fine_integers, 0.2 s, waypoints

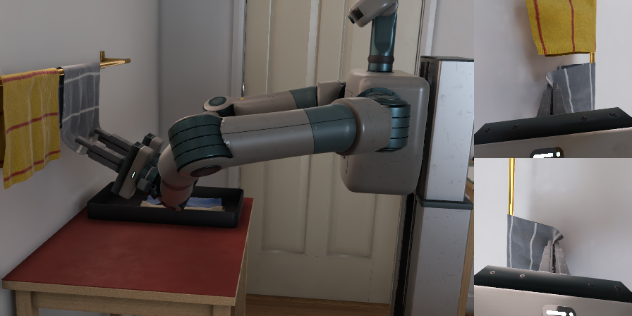R 786 48 262, 91 0 42, 42 0 -91, 3. L 775 201 269, 91 0 42, -42 0 91, 2. Base. Camera 275 1408 539, 10 -97 -23, -99 -11 3
78602,4820,26207,-8809,8831,-13878,317,77467,20089,26884,8840,8822,13863,190,0,0,0

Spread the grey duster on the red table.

78584,4793,26376,-8730,8823,-13867,1817,77470,20087,26888,8839,8811,13869,0,1,-6,-1
